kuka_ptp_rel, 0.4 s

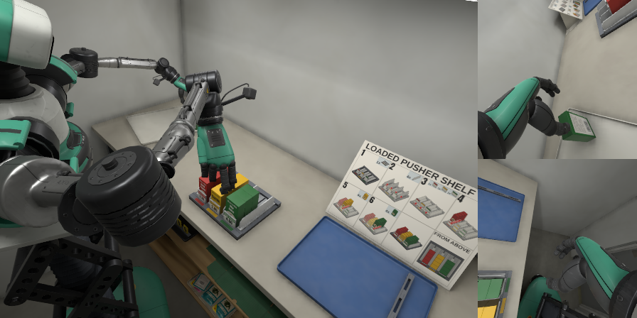R joints 121 49 -103 114 96 -115 153, 404 -219 334, 5 16 -99, -5 -99 -16, 51, tips 15 14 124, 24 80 126, 6 80 125, -10 40 66, -22 39 60. L joints 72 76 -83 61 137 -49 -81, 532 532 157, 25 1 -97, -74 65 -18, 70, tips 15 -4 124, 24 -89 125, 6 -89 125, -10 -40 66, -22 -39 59. Torso joints 357. Base. Camera 218 -692 772, 35 72 -60, 92 -39 6

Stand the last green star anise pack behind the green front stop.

R: GRIP(51.0)
L: PTP_REL {A1 -1.73, A2 -2.58, A3 1.92, A4 -8.43, A5 2.84, A6 -2.85, A7 -5.05}
